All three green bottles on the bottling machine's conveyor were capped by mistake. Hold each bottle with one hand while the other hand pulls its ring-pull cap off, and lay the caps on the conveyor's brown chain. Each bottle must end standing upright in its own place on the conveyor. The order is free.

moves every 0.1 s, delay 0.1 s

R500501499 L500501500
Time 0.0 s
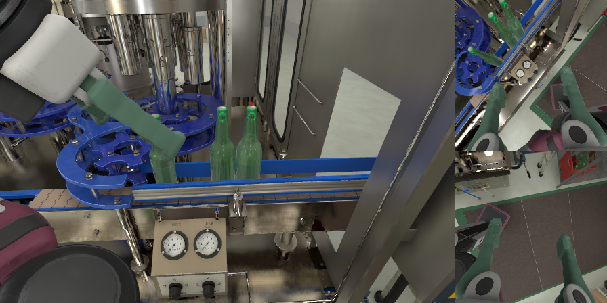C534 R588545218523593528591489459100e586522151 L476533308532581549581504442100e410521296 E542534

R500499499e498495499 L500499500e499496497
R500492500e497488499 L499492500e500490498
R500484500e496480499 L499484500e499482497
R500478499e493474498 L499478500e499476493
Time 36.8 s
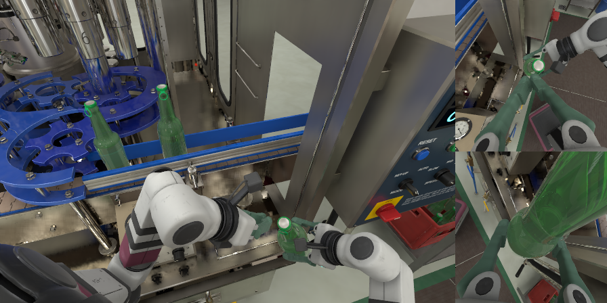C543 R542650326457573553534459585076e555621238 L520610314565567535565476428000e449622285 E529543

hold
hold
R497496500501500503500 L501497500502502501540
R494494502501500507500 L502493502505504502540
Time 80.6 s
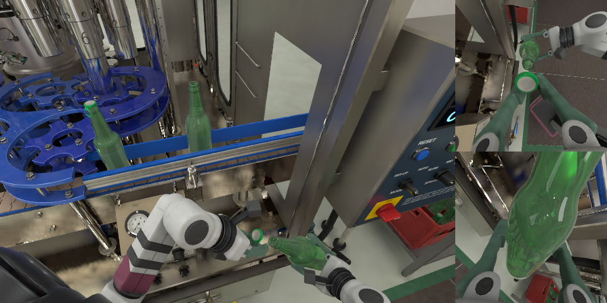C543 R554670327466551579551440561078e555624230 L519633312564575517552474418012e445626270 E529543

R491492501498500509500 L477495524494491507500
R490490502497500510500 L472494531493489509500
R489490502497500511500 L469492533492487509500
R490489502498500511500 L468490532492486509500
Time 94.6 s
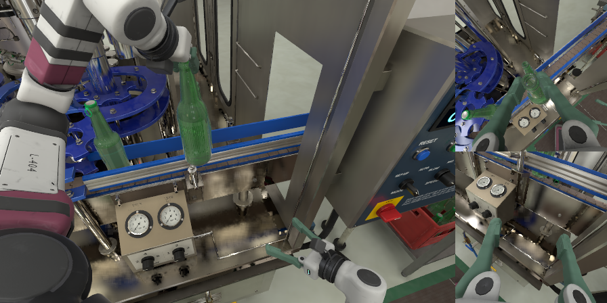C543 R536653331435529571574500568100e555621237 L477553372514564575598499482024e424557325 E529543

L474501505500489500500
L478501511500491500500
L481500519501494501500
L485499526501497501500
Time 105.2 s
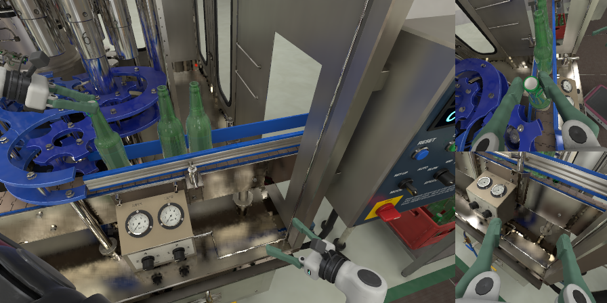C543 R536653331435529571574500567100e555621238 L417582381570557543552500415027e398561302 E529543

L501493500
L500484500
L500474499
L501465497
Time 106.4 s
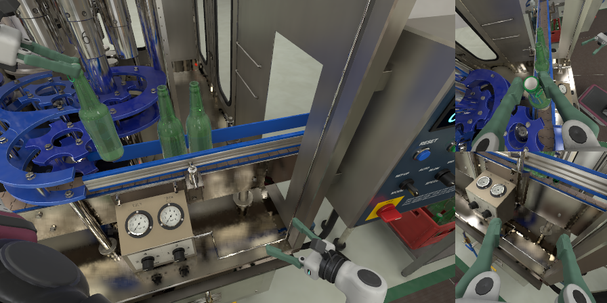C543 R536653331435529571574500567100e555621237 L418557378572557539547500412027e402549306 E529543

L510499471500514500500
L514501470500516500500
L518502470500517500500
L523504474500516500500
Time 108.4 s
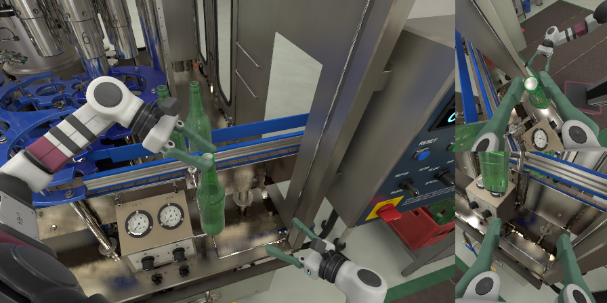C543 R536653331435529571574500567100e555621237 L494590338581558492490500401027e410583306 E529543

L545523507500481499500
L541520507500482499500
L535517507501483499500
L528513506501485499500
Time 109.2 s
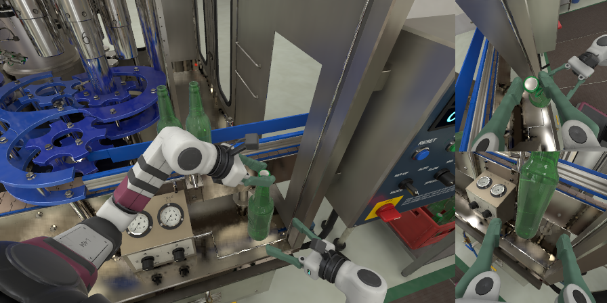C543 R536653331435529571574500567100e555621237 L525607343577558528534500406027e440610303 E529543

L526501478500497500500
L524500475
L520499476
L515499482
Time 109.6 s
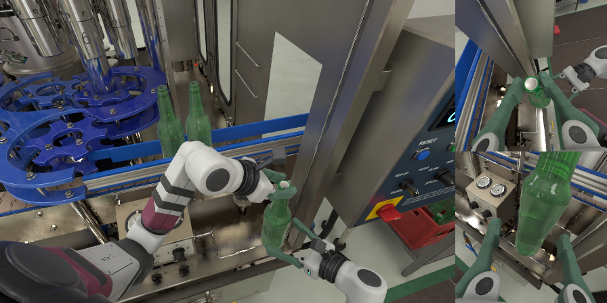C543 R536653331435529571574500567100e555621237 L535608335575558532540500408027e455618296 E529543

R499501499500500500460 L509498487
R499501500500500500460 L504499493
R499501500500500500460
hold
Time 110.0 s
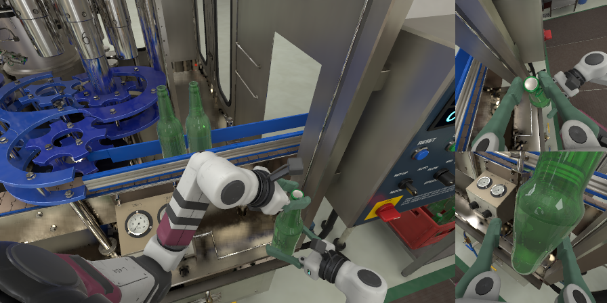C543 R536653331435529571574501567100e555621237 L540608330575558532539500408027e463620290 E529543

hold
R500501499500500500460
R500501499500500500460
R500501499500500500460
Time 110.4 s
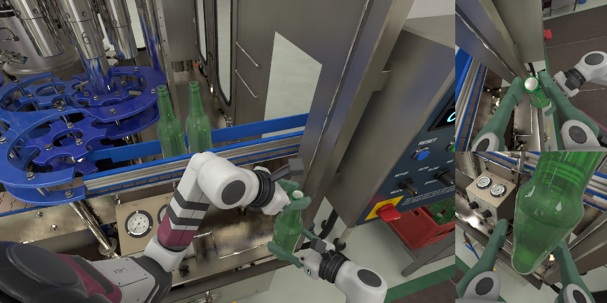C543 R536653331435529571574501567076e555621237 L540608330575558532539500408027e463620290 E529543

R500500499501500500460
R500500500500500500490
R499501499500500500490 L499499499
R500501499500500500490
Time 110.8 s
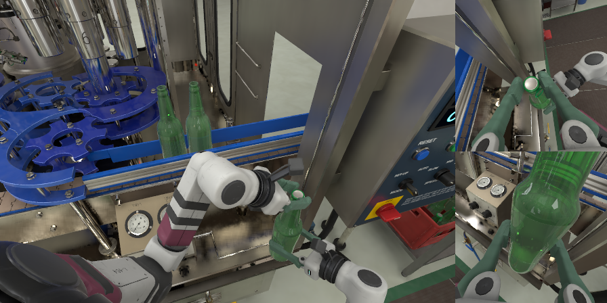C543 R536653331435529571574501567067e555621237 L540608330575558532539500408027e463620290 E529543

hold
hold
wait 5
R499501500 L499499498
hold
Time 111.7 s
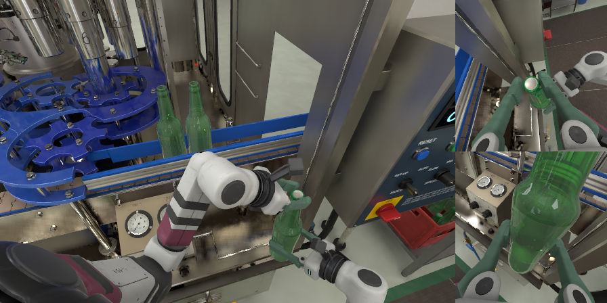C543 R536653331435529570574501567067e555621237 L540608330575558532539500408027e463620290 E529543

R499501500
L499499498
hold
R500501500500500500500 L499500498500500499525
hold
L500500499500500500500
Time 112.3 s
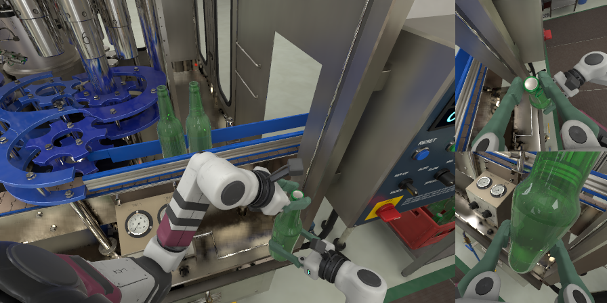C543 R536653331435529571574500567067e555621237 L540608329575557532539500408027e463621289 E529543

hold
hold
hold
R499498500
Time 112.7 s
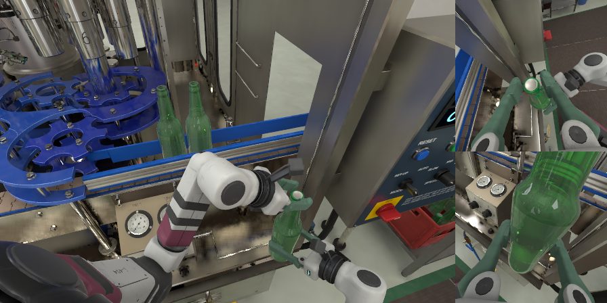C543 R536654331435529571574501567067e555621237 L540607329576557532539500408034e463620290 E529543

hold
L498500498
L492496495
R501500499500500499500 L485491492500500500492
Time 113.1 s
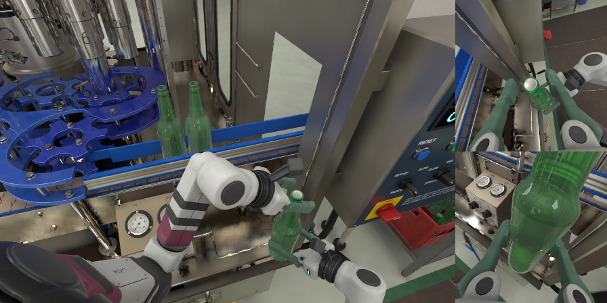C543 R536654331435529571574501567067e555621238 L540607329575557532539500408052e463620290 E529543

R503503498501500496500 L480491489498499500500
R505506498502500493500 L478496488496498500500
R509509497504500489500 L480509487492496501500
R512511497505500486500 L485521486489495501500
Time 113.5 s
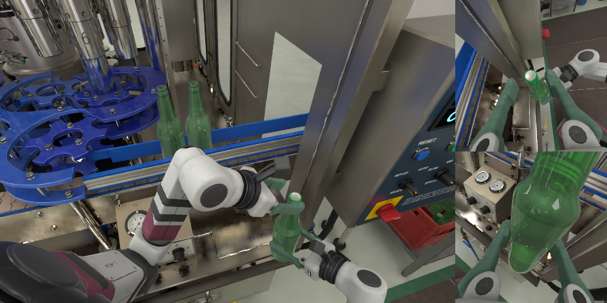C543 R537655331437532571574496567067e555621237 L532604325575558532541497409047e455619293 E529543

R514513496504500485500 L488529485487494501500
R515513496504500484500 L487533484486493501500
R515514496505500484500 L486535484485492501500
R514513497505500484500 L486534484485492501500
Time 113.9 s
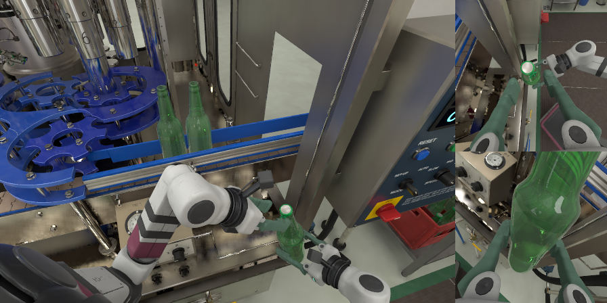C543 R543661330445541573570474567067e556622234 L526616319571565527549481415044e449623284 E529543

R514514497504500484500 L486532485485493502500
R514513497504500484500 L488528487487494501500
R514513496504500485500 L491522490490496501500
R513511497504500486500 L493515493494497501500
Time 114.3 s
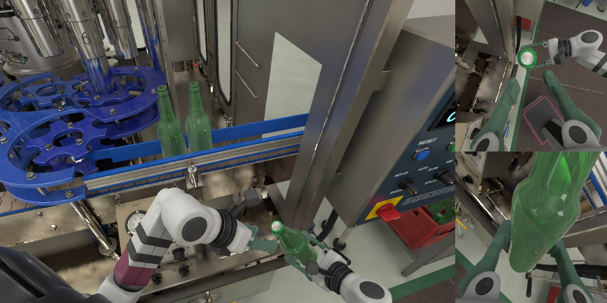C543 R550667328456548576561453564067e556623232 L520629314568571519558464427044e444625272 E529543

R510509497503500489500 L496509496497498501500
R507506498502500492500
hold
R501501499501500499500
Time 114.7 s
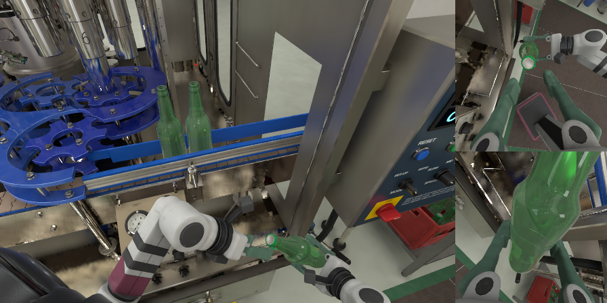C543 R554671328465551579551440562067e556624231 L518633312566573517561461431044e443625269 E529543

R500500499
hold
L500501499500500500497
L502503499498498499500
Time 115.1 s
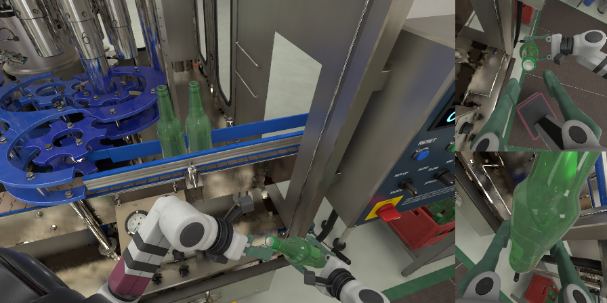C543 R554671327466551579551439561067e556624230 L518633312566573517561461431044e443625269 E529543

L505505499496496499500
L508507499493493499500
L509509500492492499497
L510510500494493499500
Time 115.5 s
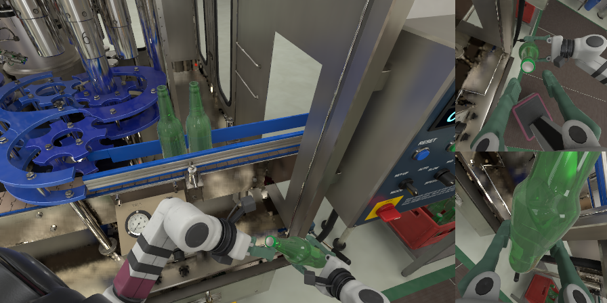C543 R554671327466551579551439561067e556624230 L520635312566573517564457436041e446626268 E529543

L510511500495495499500
L511514501
L513516502
L513515502
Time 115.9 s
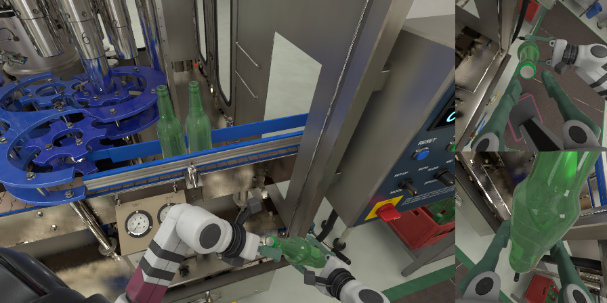C543 R554671327466551579551439561067e556624230 L525640313566574516568450447038e452627265 E529543

L511513502
L506507501
hold
hold
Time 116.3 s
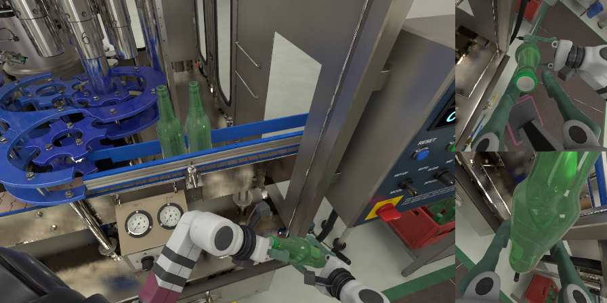C543 R554671327466551579551439561067e556624230 L530645314566574516568451446038e457627263 E529543

hold
L499501499
hold
R500499500
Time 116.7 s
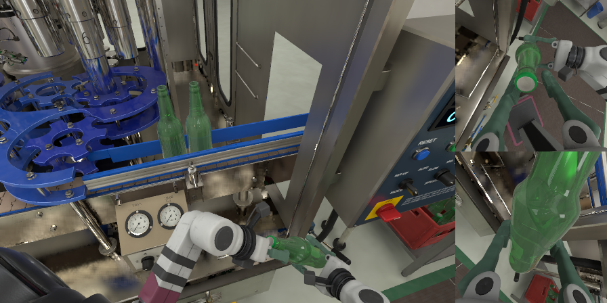C543 R554671327466551579551439561067e556624230 L530645314566574516568451446038e457627263 E529543

L499501499
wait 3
L500501500500500500490
hold
hold
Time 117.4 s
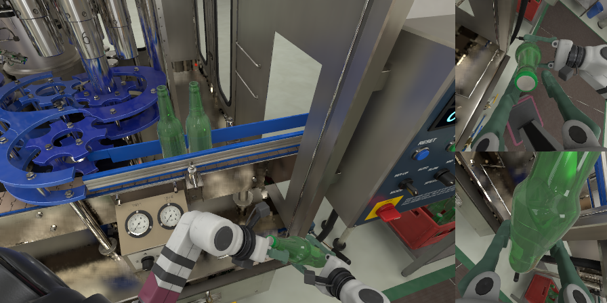C543 R554671328466551579551439561067e556624231 L530645314566574516568451446038e457627263 E529543

hold
hold
hold
L499501499500500500472
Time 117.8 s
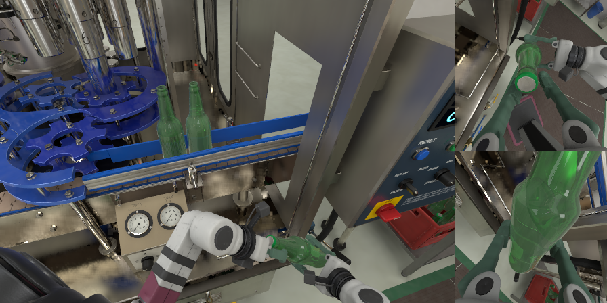C543 R554671328466551579551439561067e556624230 L530645314566574516568450446028e457627263 E529543

hold
hold
hold
hold
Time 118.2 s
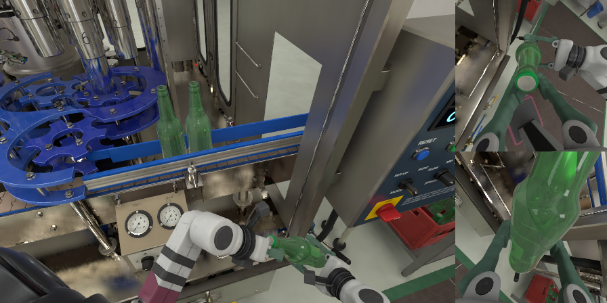C543 R554671328466551579551440561067e556624230 L530645314566574515568450447013e457627263 E529543

hold
hold
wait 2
L499499499
L497497499
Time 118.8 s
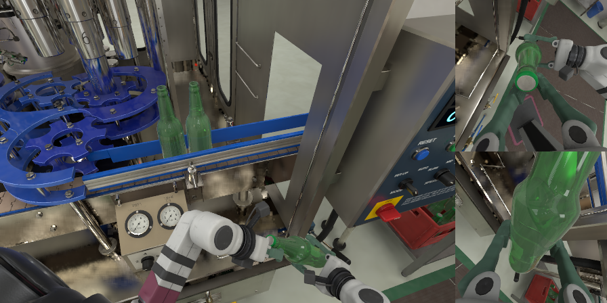C543 R554671328465551579551440561067e556624231 L530645314565574515568450447012e457627263 E529543

L496496499
L496495498
L495495498
L494494497
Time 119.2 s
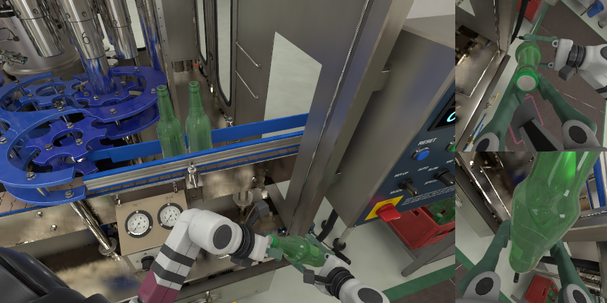C543 R553670328465550579551440561067e555624230 L529644314565574515569451447012e456627264 E529543

R504503498 L494493497
L493492497
L495496498
L496498498
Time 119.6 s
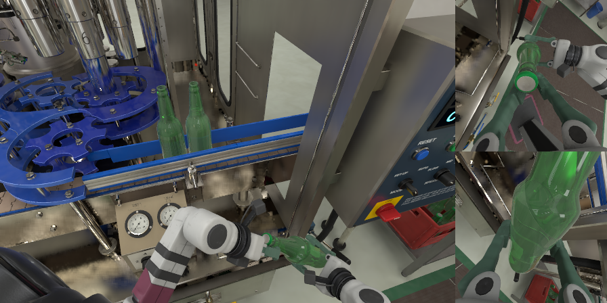C543 R554671328465551579551440561067e556624230 L527642313566574516568451446011e454627264 E529543

L496497498
L494494498
L489488497
L485484496
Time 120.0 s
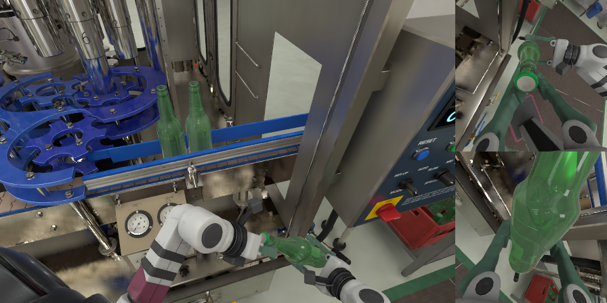C543 R554671328465551579551439561067e556624230 L525639313566574516568450447011e452627265 E529543

L485485495
L487488496
L493493497
hold
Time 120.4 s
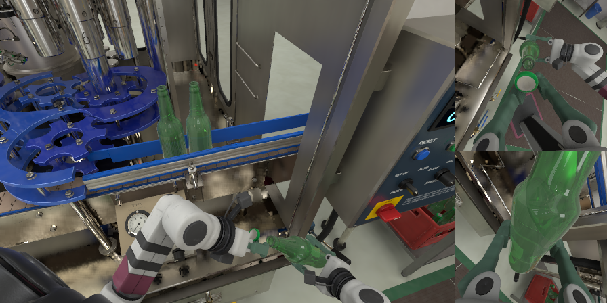C543 R554671328465551579551439561067e556624230 L519633311566574516568451446011e445626270 E529543

hold
hold
hold
hold
R497497500499500503500 L490501507499498501500
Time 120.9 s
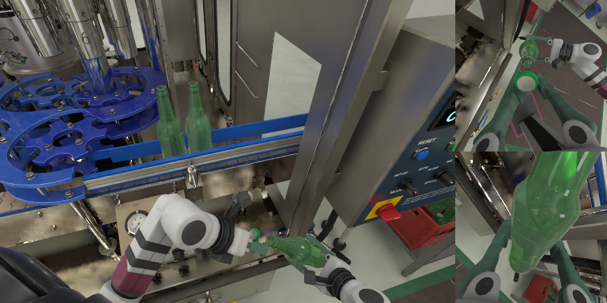C543 R554671328465551579551439561067e556624230 L519633311566574515568451446011e444625270 E529543

R494494500498500507500 L481500515498496503500
R491492501498500509500 L471499524497493505500
R490491502497500511500 L463499531496491506500
R489490502497500511500 L459497534496491507500
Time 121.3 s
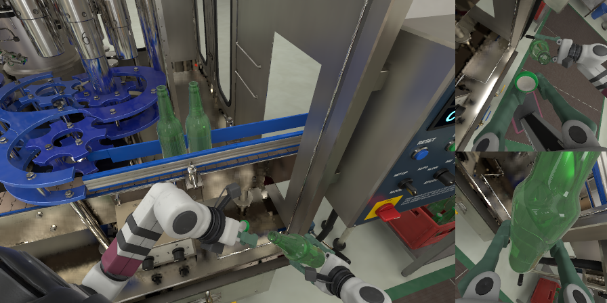C543 R552669328461550578556446563067e556623231 L511632318561577517574452452011e434621280 E529543

R490490502497500511500 L457495534496490507500
R490490501497500512500 L457493533496489507500
R490490500498500512500 L457492532496489508500
R490490501498500511500 L457491531496489508500
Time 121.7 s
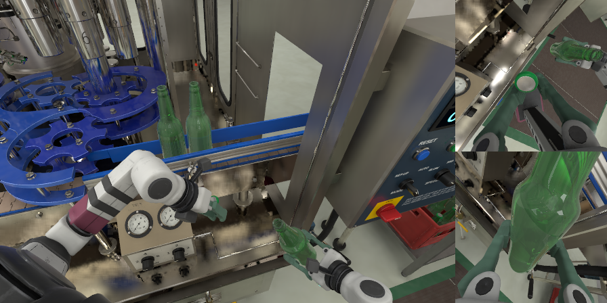C543 R548664329453546575564460565067e557623233 L493630333550584519584457468011e417605294 E529543

R490490501497500511500 L457490531496488507500
R490490502497500511500 L456490531496488507500
R490490501497500511500 L456490532497489507500
R490490501497500512500 L456490532497489506500
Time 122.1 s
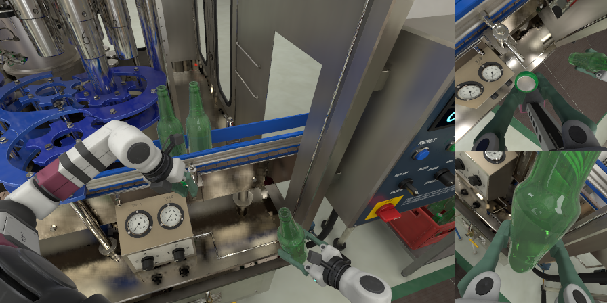C543 R543660330445540573570475567067e556622235 L474625347537591520593465486011e407589300 E529543

R490489501498500512500 L457491531497489506500
R491490501497500511500 L458493532498489506500
R491490501497500510500 L459495535498489505500
R492492501498500509500 L461500538498490505500
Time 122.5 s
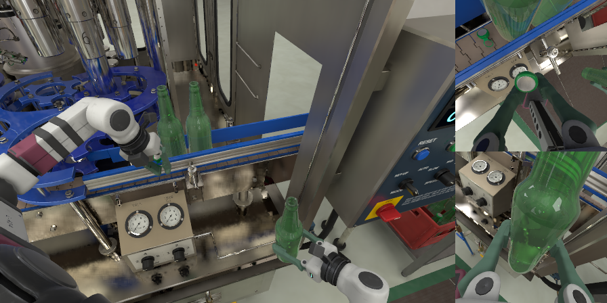C543 R539656330439533571573491567067e556622236 L455621362526594521596473503011e405578304 E529543

R494494501499500507500 L463507538497491505500
L467518534495492505500
L473529527494493506500
L482540514492495506500
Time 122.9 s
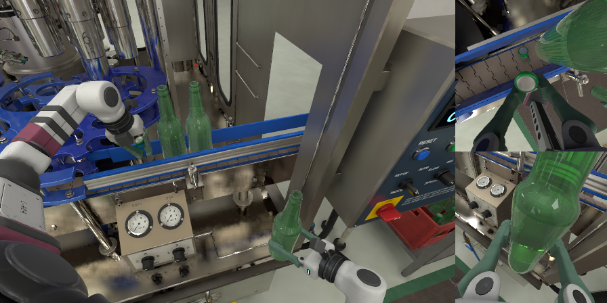C543 R536653331436529571574500567067e555621237 L440622377518597519596479517011e412578312 E529543

L489546502491496506500
L493541495492498505500
L496530493494499504500
L498511495496499503500
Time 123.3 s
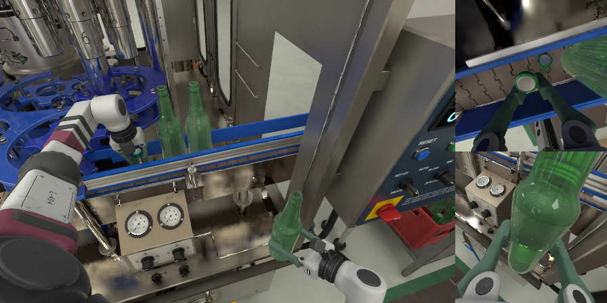C543 R536653331436529571574500567067e555621237 L432638382510599507596488527011e424581319 E529543

L499496497
R500499499 L499496497
L500504498
L500512499
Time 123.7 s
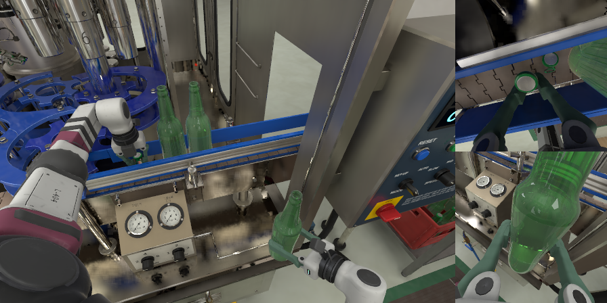C543 R536653331435529571574500567067e555621237 L431642381507600502596493528011e426581320 E529543

L500515500500500500517
L500510499
L500504499
hold
